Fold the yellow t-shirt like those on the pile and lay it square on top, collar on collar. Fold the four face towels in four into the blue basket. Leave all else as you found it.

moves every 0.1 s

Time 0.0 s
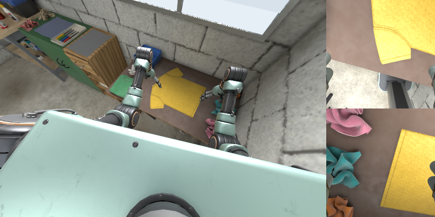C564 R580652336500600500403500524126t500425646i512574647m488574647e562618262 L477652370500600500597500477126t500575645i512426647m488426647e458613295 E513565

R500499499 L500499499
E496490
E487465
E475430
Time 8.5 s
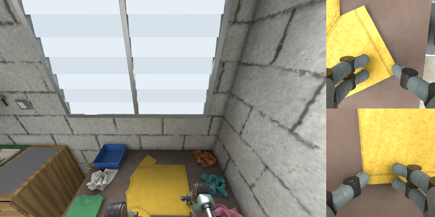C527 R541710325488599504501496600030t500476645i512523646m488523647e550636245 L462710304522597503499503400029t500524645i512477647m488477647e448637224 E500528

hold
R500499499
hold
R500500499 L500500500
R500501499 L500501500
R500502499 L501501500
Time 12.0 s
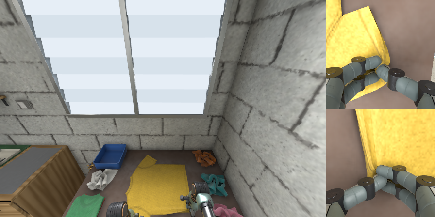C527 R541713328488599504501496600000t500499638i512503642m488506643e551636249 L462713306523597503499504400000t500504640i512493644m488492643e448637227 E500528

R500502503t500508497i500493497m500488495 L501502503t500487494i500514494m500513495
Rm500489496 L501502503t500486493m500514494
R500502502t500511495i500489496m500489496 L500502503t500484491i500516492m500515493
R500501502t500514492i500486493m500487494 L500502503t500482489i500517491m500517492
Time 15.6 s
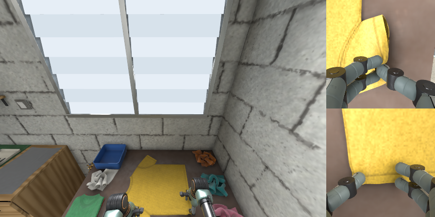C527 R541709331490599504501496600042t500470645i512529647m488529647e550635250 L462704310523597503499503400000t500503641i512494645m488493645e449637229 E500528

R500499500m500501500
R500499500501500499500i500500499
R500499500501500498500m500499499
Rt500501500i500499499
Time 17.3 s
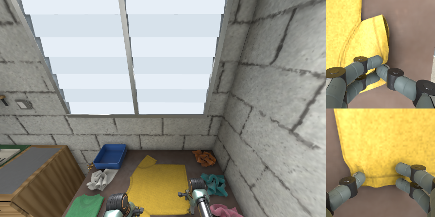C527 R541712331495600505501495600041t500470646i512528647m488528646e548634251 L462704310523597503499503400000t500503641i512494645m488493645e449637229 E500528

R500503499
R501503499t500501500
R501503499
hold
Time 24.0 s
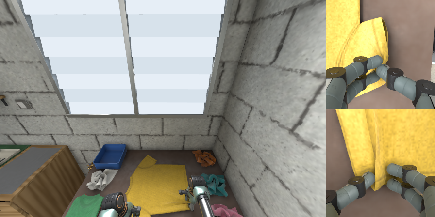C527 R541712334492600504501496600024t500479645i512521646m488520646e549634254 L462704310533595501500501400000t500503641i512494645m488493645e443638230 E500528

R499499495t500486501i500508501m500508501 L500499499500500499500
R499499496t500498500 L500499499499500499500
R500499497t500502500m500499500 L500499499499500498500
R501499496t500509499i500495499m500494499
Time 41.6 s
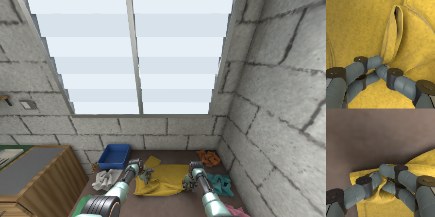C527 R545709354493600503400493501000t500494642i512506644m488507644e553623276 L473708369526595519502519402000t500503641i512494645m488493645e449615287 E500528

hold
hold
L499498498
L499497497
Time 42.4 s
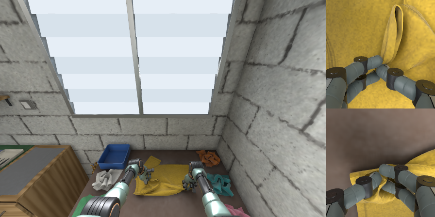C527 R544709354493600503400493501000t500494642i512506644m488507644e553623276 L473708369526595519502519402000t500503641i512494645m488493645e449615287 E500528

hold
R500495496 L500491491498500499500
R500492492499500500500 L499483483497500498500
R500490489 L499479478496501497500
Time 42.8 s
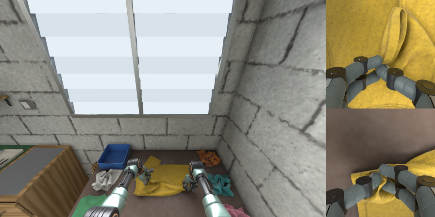C527 R545707352493600502400493501000t500494642i512506644m488507644e553625274 L473704364528595516502516401000t500503641i512494645m488493645e449620281 E500528

R500489489499500500500 L499478478496501497500
R500489489498500501500 L498478479496501497500
R500490490 L498479479496501497500
R500491489 L499482477496501497500
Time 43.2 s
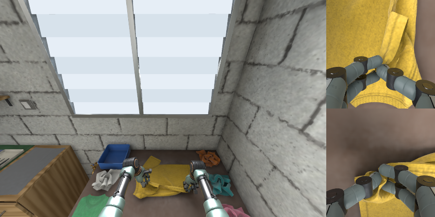C527 R545703348492600501400492501000t500494642i512506644m488507644e553627270 L472695356532594511501511401000t500503641i512494645m488493645e449626272 E500528

R500493487 L500485474497501498500
R500494485 L499487471497501499500
R500494484 L499487471497500499500
R500494484 L500488470497500498500
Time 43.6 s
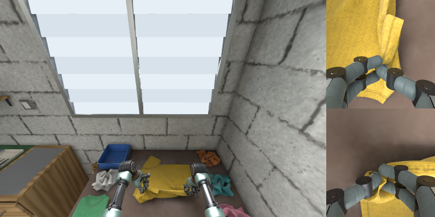C527 R545701343492600501400492501000t500494642i512506644m488507644e552630264 L472690345534594507501507400000t500503641i512494645m488493645e449631262 E500528

R500495485 L500489471498501498500
R500498485499500500500 L500495472498501498500
R500502484 L500502473497501499500
R500504484499500500500 L499507472497500499500
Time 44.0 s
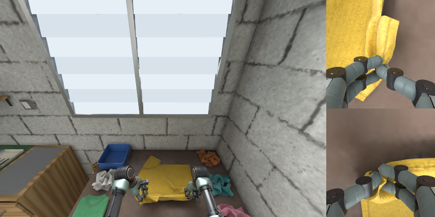C527 R545701335492600499400492501000t500494642i512506644m488507644e552633256 L472690332536593503500503400000t500503641i512494645m488493645e449635250 E500528

R499504483 L499508471497500499500
R499504483 L499507471497501499500
R500504483499500500500 L499507473
R501506485 L499510475
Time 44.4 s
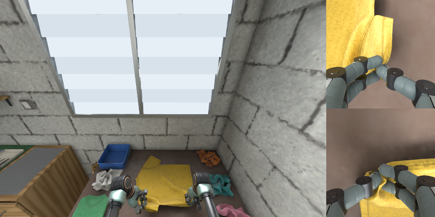C527 R544703330492600499400492501000t500494642i512506644m488507644e551635252 L472693322537593500499500400000t500503641i512494645m488493645e449636243 E500528

R500507488499500499500 L500513479499500500500
R500508489 L500515481
R500508490499500499500 L499516482
R500509490 L499516481
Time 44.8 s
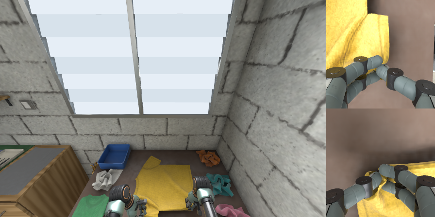C527 R544707326493600497400493501000t500494642i512506644m488507644e551635249 L471699314537593499499499400000t500503641i512494645m488493645e449637236 E500528

R500509489499500499500 L499515481
R499511488 L499517480m500521489
R498513488500500498500 L499520480
R499509491 L500514486
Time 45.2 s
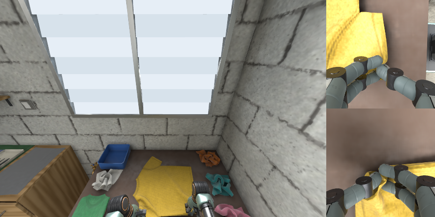C527 R544712321495600496400495501000t500494642i512506644m488507644e550636246 L471707306537593499499499400000t500503641i512494645m488493645e449637230 E500528

R499503496
hold
hold
hold
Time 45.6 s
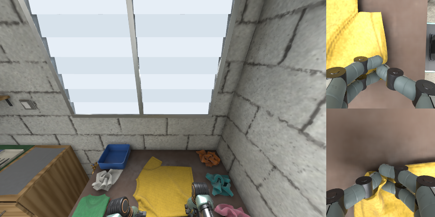C527 R544712321495600497400495501000t500494642i512506644m488507644e549636245 L471708306537593499499499400000t500503641i512494645m488493645e449637228 E500528

hold
L500499499
L500500500
hold
hold
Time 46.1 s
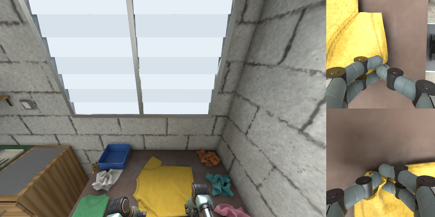C527 R544712321495600497400495501000t500494642i512506644m488507644e549636246 L471708306537593499499499400000t500503641i512494645m488493645e449637229 E500528

hold
hold
R501499499t500521487i500484492m500482491
R502499499t500511494i500492496m500490496
R503500499t500495501i500505501m500504501
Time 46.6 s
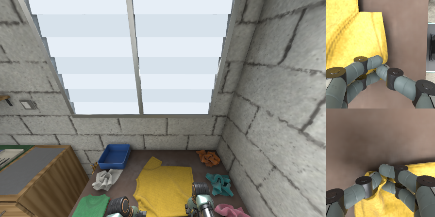C527 R544712321495600497400495501000t500494642i512506644m488507645e549636246 L471708306537593499499499400000t500503641i512494645m488493645e449637229 E500528

R503500499t500489503i500510503m500509502
R503499499t500485503i500514503m500513502
R503499499t500487503i500512502m500512502
R503499499t500492501m500508501
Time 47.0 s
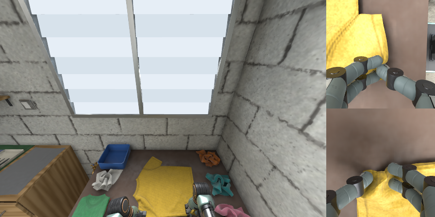C527 R546712321495600497400495501024t500479646i512520647m488520647e551636245 L471708306537593499499499400000t500503641i512494645m488493645e449637229 E500528

R503499499m500503500
R503499499t500496500i500504500m500503500
R503500499
R503499499t500496500i500505500m500505500
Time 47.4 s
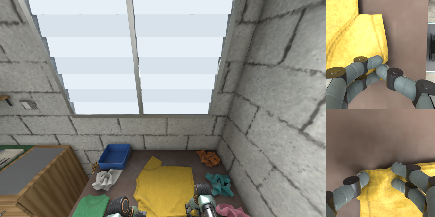C527 R547712321495600497400495501030t500476646i512523647m488523647e551636245 L471708306537593499499499400000t500503641i512494645m488493645e449637229 E500528

R503499499t500497500
R503499499t500495500i500505500m500505500
R503500499
R503499499t500495500i500504500m500505500
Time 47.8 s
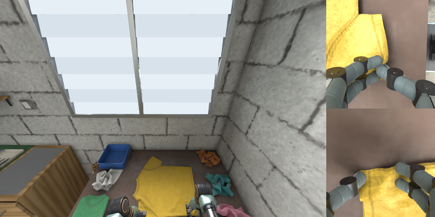C527 R548712321495600497400495501039t500471646i512528647m488528647e552636245 L471708306537593499499499400000t500503641i512494645m488493645e449637229 E500528

R502499499i500503500
R502499499
hold
hold
hold
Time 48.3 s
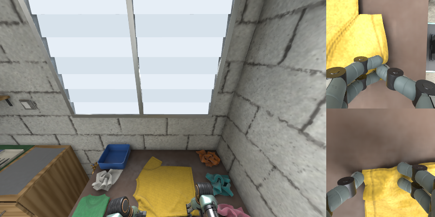C527 R549712321495600497400495501045t500469646i512530647m488531647e553636245 L471708306537593499499499400000t500503641i512494645m488493645e449637229 E500528

R500490499502508499500t500503499i500497499m500497499
R500483499503516498500t500510497i500492498m500492498
R500486499502519498500t500521494i500484496m500484496
R500494499501520499500t500530488i500476493m500476493
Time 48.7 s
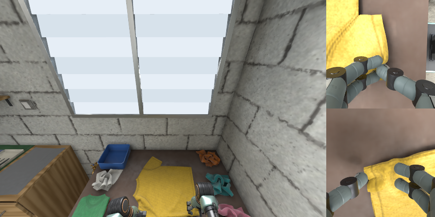C527 R549708321497600500402497518029t500477643i512523645m488524645e552637243 L471708306537593499499499400000t500503641i512494645m488493645e449637229 E500528

R501499500500520501500t500499502i500499501m500498501
R501500500500520501500t500499502i500498501m500498501
R502500500500520500500t500484507i500510504m500510504
R501499500500519500500i500506502m500506502
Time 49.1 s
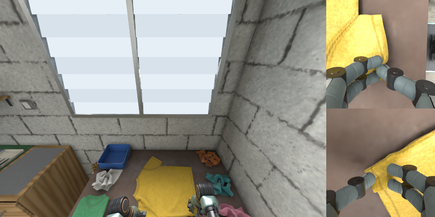C527 R549708321496600501411496545016t500484643i512517645m488517645e552637242 L471708306537593499499499400000t500503641i512494645m488493645e448637229 E500528

R501499500500520501500
R501499500500520501500t500497501
R501499499500519500500
R501499500500519500500
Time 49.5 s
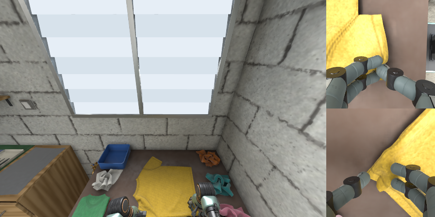C527 R550708322496600502428496569028t500477645i512522646m488522646e553637242 L471708306537593499499499400000t500503641i512494645m488493645e449637229 E500528

R501499500500520500500
R502499500500520501500
R501500500500520501500
R501500500500519500500
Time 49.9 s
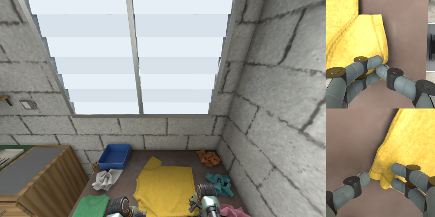C527 R550708322496600503450496587028t500477645i512522646m488522646e553637242 L471708306537593499499499400000t500503641i512494645m488493645e449637229 E500528

R501499500500519500500
R501499500500519500500
R501499500500520501500
R501499500500520501500
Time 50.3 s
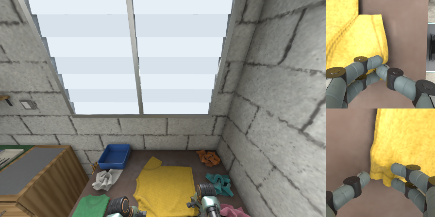C527 R551708323496600504476496597028t500477645i512522646m488522646e553637242 L471708306537593499499499400000t500503641i512494645m488493645e449637229 E500528

R501499500500520500500
R501499500500518500500
R500499499500511500500
R500499499500504500500
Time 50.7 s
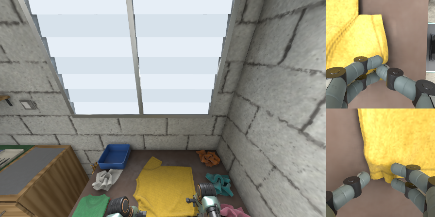C527 R551708323497600504500496600028t500477645i512522646m488522646e553637242 L471708306537593499499499400000t500503641i512494645m488493645e449637229 E500528

hold
hold
R500503501
R500506502
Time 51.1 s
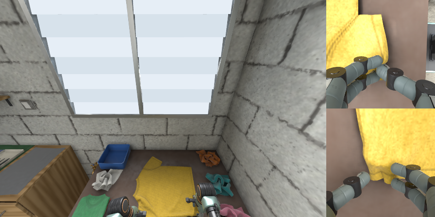C527 R551709323497600504501496600028t500477645i512522646m488522646e553637243 L471708306537593499499499400000t500503641i512494645m488493645e449637229 E500528

R500508503501500499500
R500507503
hold
R500500500
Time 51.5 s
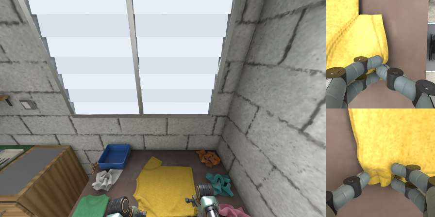C527 R551711324498600505501495600028t500477645i512522646m488522646e553637244 L471708306537593499499499400000t500503641i512494645m488493645e449637229 E500528

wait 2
R500500499
R500502499
R500503500
R500503500
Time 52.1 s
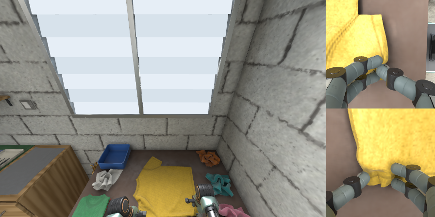C527 R551712325498600505501495600028t500477645i512522646m488522646e553636244 L471708306537593499499499400000t500503641i512494645m488493645e449637229 E500528

R500503499
R500503499
R500504499
Rt500500501
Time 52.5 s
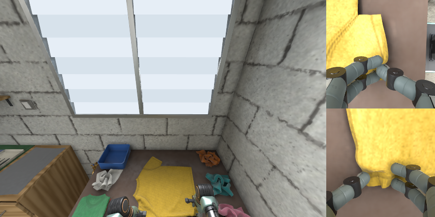C527 R551713325498600505501495600028t500477645i512522646m488522646e553636245 L471708307537593499499499400000t500503641i512494645m488493645e449637229 E500528

R500503499m500501501
hold
hold
hold
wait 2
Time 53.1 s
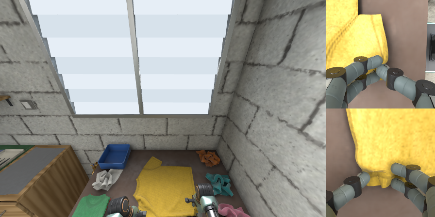C527 R551713325498600505501495600028t500477645i512522646m488521646e553636245 L471708307537593499499499400000t500503641i512494645m488493645e449637230 E500528

R500503499t500503500i500499500m500498500
R500503500t500508498i500494499m500494499
R500503501t500517494i500488496m500487496
Rt500526488i500481493m500481492
R500502501t500526487i500479492m500479491
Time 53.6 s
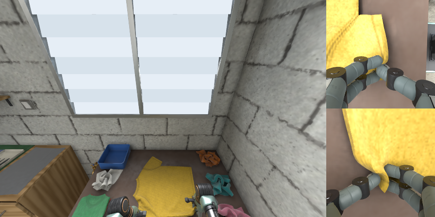C527 R551713325498600505501495600000t500494639i512509642m488509642e553636245 L471708306537593499499499400000t500503641i512494645m488493645e449637229 E500528

R500501500t500516493i500486495m500485495
R500500500t500512495
R500501501t500511496i500490497
R500502501t500514493i500487495m500487495
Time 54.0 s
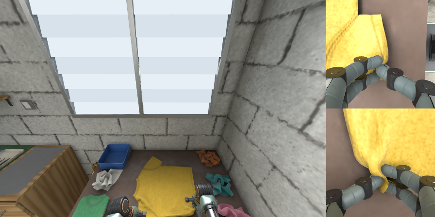C527 R551714327498600505501495600000t500494640i512508643m488507643e554636247 L471708307537593499499499400000t500503641i512494645m488493645e449637229 E500528

R500502502t500514493
R500503503t500518490i500484493m500484493
hold
R500503503t500520488i500484492m500484492
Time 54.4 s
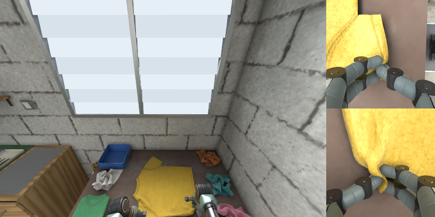C527 R551714327498600505501495600000t500494641i512507643m488505643e554636248 L471708307537593499499500400000t500503641i512494645m488493645e449637230 E500528

R500502503t500521488i500483492m500484492
R500502503
hold
Rm500484492
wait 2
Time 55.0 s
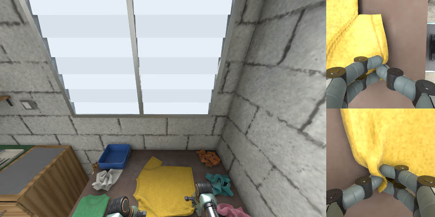C527 R551713328498600505501495600000t500494641i512506644m488505643e554636248 L471708307537593499499499400000t500503641i512494645m488493645e449637230 E500528

Rt500522487
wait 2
R500500503498500500500 L501496503500500499500
R500498505495500501500i500483491 L503493506
R500496506493500501500 L504491508501500499500
R501494505493500501500i500482491m500483491 L505491509500500498500
